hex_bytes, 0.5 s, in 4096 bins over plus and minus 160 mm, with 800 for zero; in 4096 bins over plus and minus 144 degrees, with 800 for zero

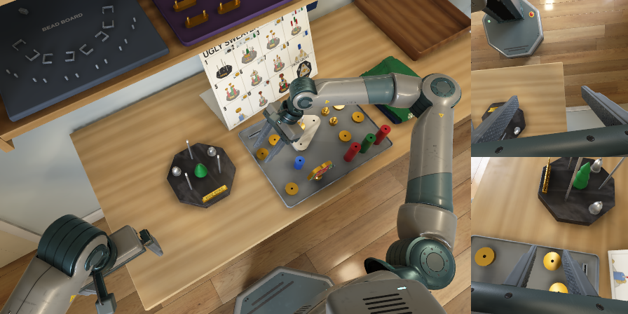R 80 993 482, -37 90 -24, -53 0 85, 52. L -232 742 88, 0 100 0, -84 0 -55, 128. Base. Camera 1054, -1 91 42, 100 1 0

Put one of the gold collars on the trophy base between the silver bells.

8018187FB800800800981800800800800800800000800800800
